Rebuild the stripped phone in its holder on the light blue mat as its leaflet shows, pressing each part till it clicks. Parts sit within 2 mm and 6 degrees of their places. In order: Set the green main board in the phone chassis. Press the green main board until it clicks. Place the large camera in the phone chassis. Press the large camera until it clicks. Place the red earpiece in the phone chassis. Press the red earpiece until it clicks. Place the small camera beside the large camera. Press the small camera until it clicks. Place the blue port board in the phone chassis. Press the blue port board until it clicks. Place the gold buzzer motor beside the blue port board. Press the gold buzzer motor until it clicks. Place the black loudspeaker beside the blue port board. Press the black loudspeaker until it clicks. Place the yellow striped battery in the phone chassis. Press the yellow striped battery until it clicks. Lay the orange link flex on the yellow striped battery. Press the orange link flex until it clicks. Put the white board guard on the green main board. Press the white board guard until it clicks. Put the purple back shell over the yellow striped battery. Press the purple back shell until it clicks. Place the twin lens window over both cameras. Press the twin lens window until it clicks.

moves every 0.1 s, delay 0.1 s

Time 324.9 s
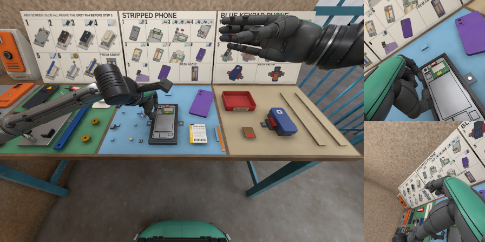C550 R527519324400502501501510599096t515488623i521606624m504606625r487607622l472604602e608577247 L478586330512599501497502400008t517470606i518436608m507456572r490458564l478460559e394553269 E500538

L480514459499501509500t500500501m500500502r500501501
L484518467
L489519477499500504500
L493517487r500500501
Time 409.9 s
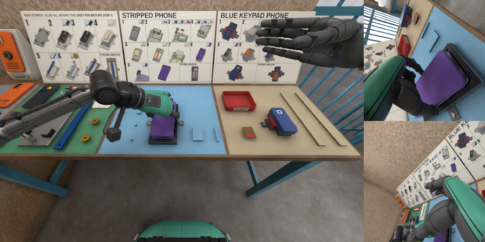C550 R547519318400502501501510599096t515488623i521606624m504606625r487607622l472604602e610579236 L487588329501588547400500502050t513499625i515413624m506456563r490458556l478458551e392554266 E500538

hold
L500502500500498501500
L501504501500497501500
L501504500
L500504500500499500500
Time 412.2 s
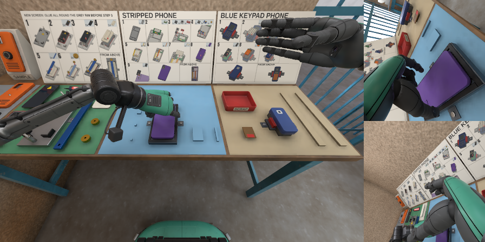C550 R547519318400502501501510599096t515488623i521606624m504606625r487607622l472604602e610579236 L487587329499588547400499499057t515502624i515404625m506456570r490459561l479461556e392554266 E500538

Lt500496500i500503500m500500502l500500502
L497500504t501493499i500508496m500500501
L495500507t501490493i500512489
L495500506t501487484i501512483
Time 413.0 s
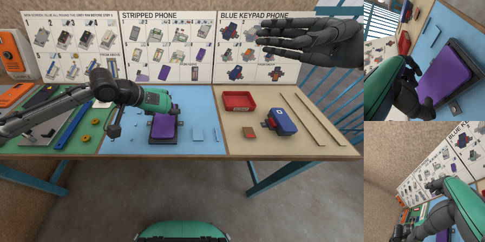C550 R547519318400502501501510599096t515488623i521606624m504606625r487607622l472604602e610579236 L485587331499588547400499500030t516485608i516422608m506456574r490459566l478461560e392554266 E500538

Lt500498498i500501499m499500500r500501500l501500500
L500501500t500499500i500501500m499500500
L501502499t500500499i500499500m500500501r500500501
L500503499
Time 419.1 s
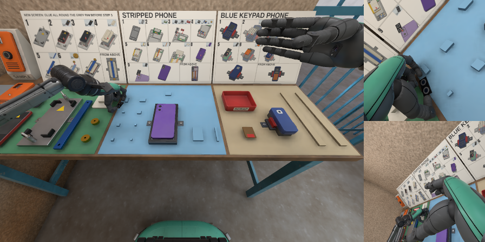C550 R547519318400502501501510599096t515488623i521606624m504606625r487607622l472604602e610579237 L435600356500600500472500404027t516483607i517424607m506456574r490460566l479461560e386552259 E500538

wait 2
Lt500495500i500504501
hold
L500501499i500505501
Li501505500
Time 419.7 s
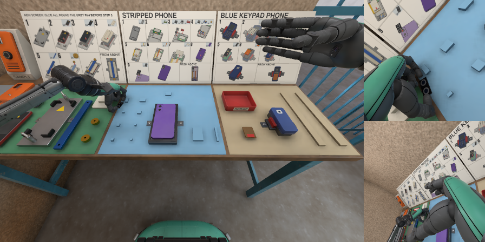C550 R547519318400502501501510599096t515488623i521606624m504606625r487607622l472604602e610579237 L435600356500600500472500404022t516479607i517427607m506456574r490460566l479461560e386552259 E500538

Lt501499499i501505500
L499500499t500502500i500501500
Lt500500499i500502499m500500499r500500499l500500499
Lt500498499i500502499m500500497r500500497l500500497
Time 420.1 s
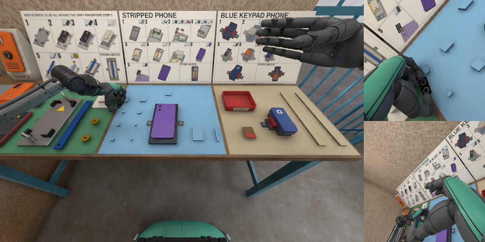C550 R547519318400502501501510599096t515488623i521606624m504606625r487607622l472604602e610579237 L435600355500600500472500404021t517479607i517430607m506456574r490460566l479461560e386552258 E500538

L500500500t500496499i500504499l501500497
Li501505499m500500497r500500497
Lm500500497r500500497l501499498
Lm500500497l500500498
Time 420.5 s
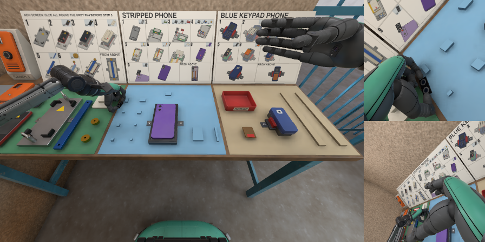C550 R547519318400502501501510599096t515488623i521606624m504606625r487607622l472604602e610579237 L435600355500600500472500404020t517478607i517430607m506456571r490460563l479461557e386552259 E500538

Lm500500497r500500497l500500498
L501499500m500500497l500500498
L501496500
L503490499m500500497r499499498l500499499
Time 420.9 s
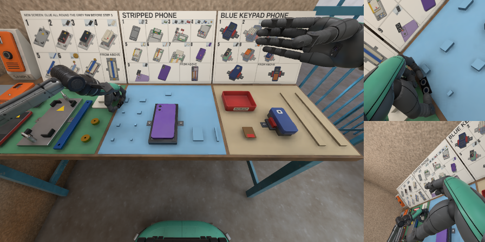C550 R547519318400502501501510599096t515488623i521606624m504606625r487607622l472604602e610579237 L435600355500600500472500404020t517478607i517430608m506456567r491460559l479460554e386552259 E500538

L507482498
L516478495500498500500
L528477493500496500500
L538479491500494500500m500499500r500498499l500499499
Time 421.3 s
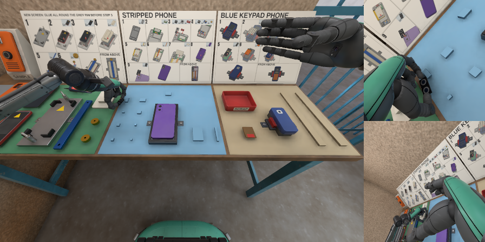C550 R547519318400502501501510599096t515488623i521606624m504606625r487607622l472604602e610579237 L440593354500600500474500403020t517478607i517430608m506456564r490459558l478459553e387551261 E500538

L544483489500492500500
L547489488499491501500
L549493488499491501500
L549498489500491500500
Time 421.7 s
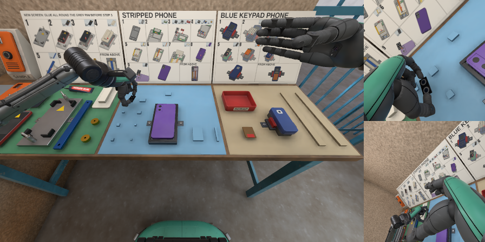C550 R547519318400502501501510599096t515488623i521606624m504606625r487607622l472604602e610579237 L455587350500600500484500401021t517478607i517430608m506455564r490458557l478458552e392552266 E500538

L547501489500491500500e527507523
L541505490500493500500
L532508492500495500500
L521511495
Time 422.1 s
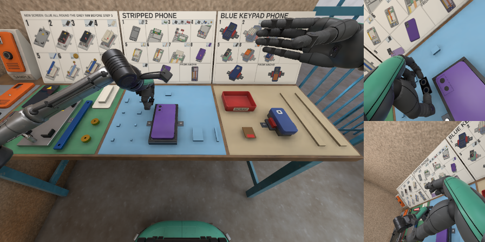C550 R547519318400502501501510599096t515488623i521606624m504606625r487607622l472604602e610579236 L474587346500600500496500400021t517478607i517430608m506455564r490457557l478458552e402556276 E500538

L511510497
L505506499
L501503499500500500500
L500501500
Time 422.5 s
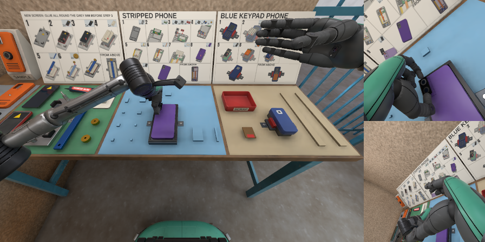C550 R547520318400502501501510599096t515488623i521606624m504606625r487607622l472604602e610579236 L481591345500600500498500400021t517478607i517430608m506455564r490457557l478458552e407559278 E500538

hold
hold
L500501499
L500502498
L500503498
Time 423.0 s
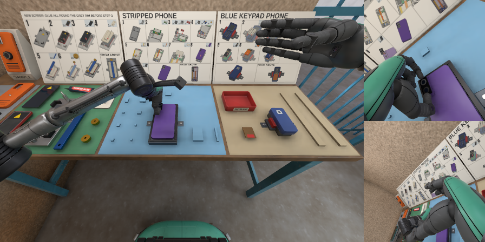C550 R547520318400502501501510599096t515488623i521606624m504606625r487607622l472604602e610579236 L481591344500600500498500400021t517478607i517430608m506455564r490457557l478458552e407559277 E500538

L500503499
L500503500
hold
hold
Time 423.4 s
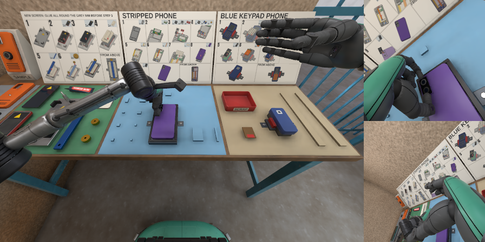C550 R547520318400502501501510599096t515488623i521606624m504606625r487607622l472604602e610579236 L481593344500600500498500400021t517478607i517430608m506455564r490457557l478458552e407559277 E500538

hold
Lt500499499i500503499
Lt501500500i500501500
Lt500501500i500499500
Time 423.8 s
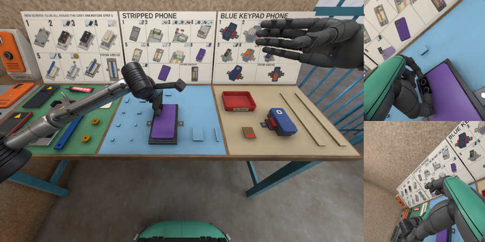C550 R547520319400502501501510599096t515488623i521606624m504606625r487607622l472604602e610579236 L481593344500600500498500400021t517478607i517430608m506455564r490457557l478458552e407559277 E500538

L500499500t499502500i500498500
L500498500t499503500i500497500
L500496500t499503500i499496500
L500495500i500496500m500501505r500502503l500502504
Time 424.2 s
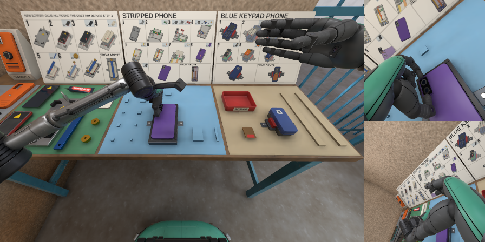C550 R547520318400502501501510599096t515488623i521606624m504606625r487607622l472604602e610579236 L481592344500600500498500400024t516481607i517428608m506455564r490457557l478458552e407559277 E500538

L500495500i500497500m500501507r500503504l500501503
Li500499500m500501507r500503504l501502505
Lm500500505r500500505l501501504
Ll501501503
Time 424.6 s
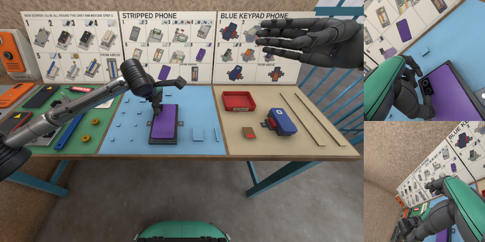C550 R547520318400502501501510599096t515488623i521606624m504606625r487607622l472604602e610579236 L481591344500600500498500400027t516482607i517424608m506457572r490461563l479461557e407559278 E500538

Lr500499503
L500499500500500499500t501497500i500503500m500500501r500500502l500500501
L500499501500500493500t501495500i500505500
L499500501500500487500i500505500
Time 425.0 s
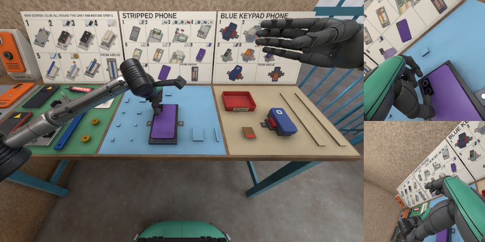C550 R547520318400502501501510599096t515488623i521606624m504606625r487607622l472604602e610579236 L481591344501600500498500400024t516481607i517426608m506456574r490460566l479461559e407559277 E500538

L498501501500500484500i500505500
L498500501500500484500i501505500
L498499500500500489500t500499500i501505500
Lt500497500i501505500
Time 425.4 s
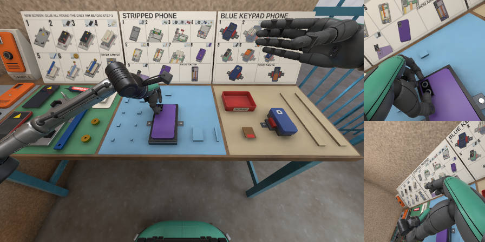C550 R547520318400502501501510599096t515488623i521606624m504606625r487607622l472604602e610579236 L481591345522597500498500400017t517477607i517433608m506457574r490460566l478461559e402561272 E500538

Lt500496500i500505500
Lt500496500i500505500
Lt500496499i500505500
L500500500t501496500i501505500
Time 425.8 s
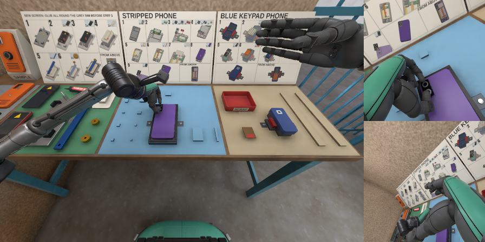C550 R547520318400502501501510599096t515488623i521606624m504606625r487607622l472604602e610579236 L481591345524597500498500400009t517472607i518439608m506457574r490460566l478461559e400561271 E500538

Lt501496500i501505500
Lt500496500i500505500
Lt500496500i500505500
Lt500496500i501505500
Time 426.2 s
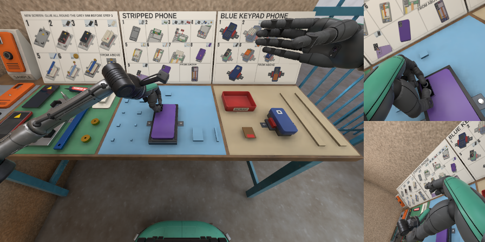C550 R547520318400502501501510599096t515488623i521606624m504606625r487607622l472604602e610579236 L481591345524597500498500400001t518467607i519445608m506457574r490460566l478461559e400561271 E500538

Lt500496499
L500500500t500496499i500502499
L500503500t500496500
L500506500t500497500e498499500
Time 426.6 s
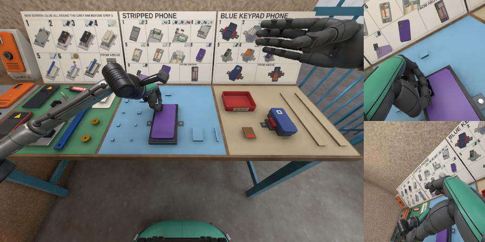C550 R547520318400502501501510599096t515488623i521606624m504606625r487607622l472604602e610579236 L481591345524597500498500400000t518462606i519449608m506457574r490460566l478461559e400562271 E500538

L500508499t500496500
L500508500t500495500
L500510500t500499499i500502499
L500512500t500497498i501504498m500500497r500499498l501500498
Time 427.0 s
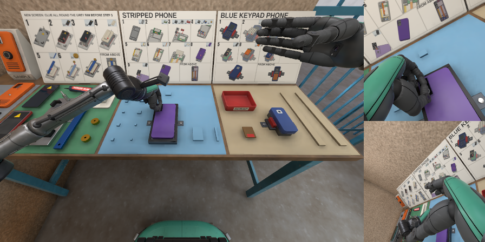C550 R547519318400502501501510599096t515488623i521606624m504606625r487607622l472604602e610579237 L481592345524597500498501400000t518460606i519448608m506457574r490460566l478461559e400561271 E500538

Lt500496498i501506497r500500497
L500509500m500500497r500500497l501499497
L500504500m500500497r500500497
L500499500m500500497r500500497l501500498
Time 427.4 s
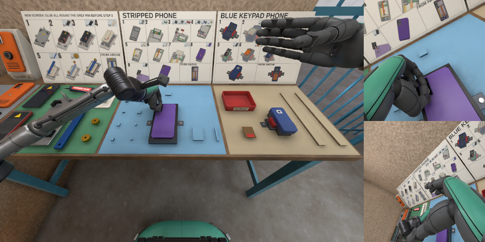C550 R547519318400502501501510599096t515488623i521606624m504606625r487607622l472604602e610579237 L481593345524597500498501400000t518460605i519449606m506456571r490460563l479460557e400561271 E500538

L500494500m500500497r500500497l500500498
L500490500t501495498m500500497r500500497l500500498
L500490499i501505497m500500497r500499497l500500498
Lt501495497m500500497r500499497l500499498
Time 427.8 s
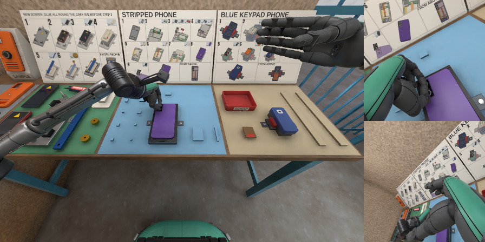C550 R547519318400502501501510599096t515488623i521606624m504606625r487607622l472604602e610579237 L481590344524597500498500400000t518460606i519450607m506456567r490460559l479460554e400560271 E500538

Lm500500497l500499498
Lr500499498
Lt501495498i501505498m500499499
L499494500t499502503i499497503m500500502r500500501l500500501
L499487500t497517508i497479508m500501507r500501504l501502503
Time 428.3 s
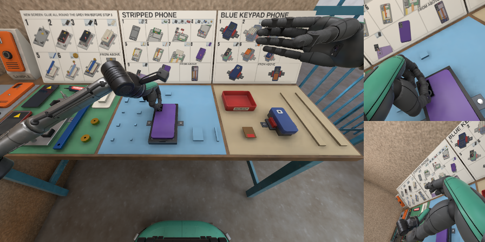C550 R547519318400502501501510599096t515488623i521606624m504606625r487607622l472604602e610579236 L481590344524597500498500400000t518460606i519450607m507456564r490458556l479459552e400560271 E500538

L498478499t497526508i496467508m500501505r500501508l500501505
L496471498501503501500t497523505i497472505m500502505l500501504
L492467496504512505500t498515502m500500505
L488467495507520509500t500507501r500500502l500500502
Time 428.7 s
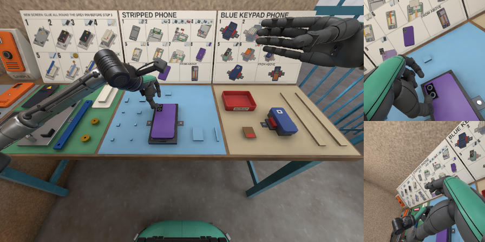C550 R547519318400502501501510599096t515488623i521606624m504606625r487607622l472604602e610579236 L480582344524597500497501400030t515483614i516420616m507457570r491460564l478461556e400558272 E500538

L485474494508525511500
L485481494509527511500l500500502e484483490
L485489493509528512500
L485492493509528512500
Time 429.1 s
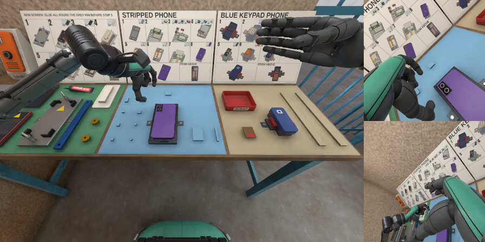C550 R547519318400502501501510599096t515488623i521606624m504606625r487607622l472604602e610579236 L473570342509599507459510409039t515490615i515416616m507457574r491460565l478461559e392550268 E500538

L485495493509528512500
L484496493509528511500
L482498493509528512500
L481499492508528512500
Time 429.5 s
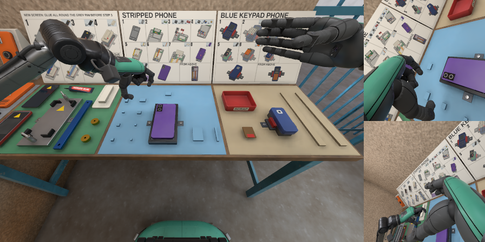C550 R547519318400502501501510599096t515488623i521606624m504606625r487607622l472604602e610579236 L466568340496598519426510434039t515490615i515416616m507457574r491460566l478461559e387547263 E500538

L479501491508527512500
L477501491508525511500
L475501491507520508500
L474500491504514506500
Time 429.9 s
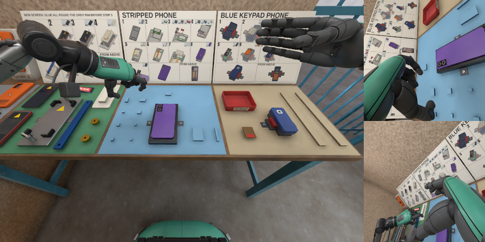C550 R547519318400502501501510599096t515488623i521606624m504606625r487607622l472604602e610579236 L458568337490595531408503462039t515490615i515416616m507457574r491460566l478461559e383545258 E500538

L478500493502508503500
L485499496
L493500498
hold
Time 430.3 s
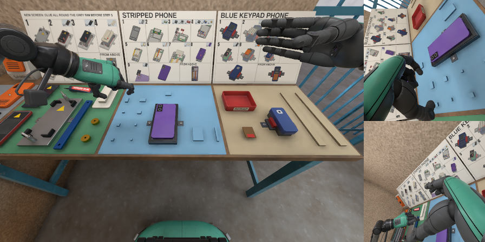C550 R547519318400502501501510599096t515488623i521606624m504606625r487607622l472604602e610579237 L450568335490593537403500475039t515490615i515416616m507457574r491460566l478461559e380542251 E500538

hold
hold
hold
hold
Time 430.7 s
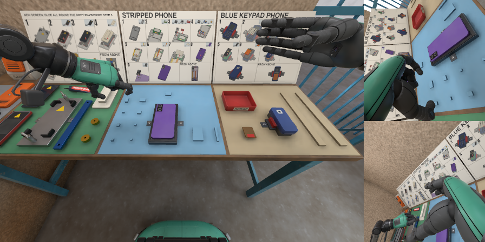C550 R547519318400502501501510599096t515488623i521606624m504606625r487607622l472604602e610579236 L449568335490593536403499475039t515490615i515416616m507457574r491460566l478461559e379542250 E500538

hold
hold
hold
hold
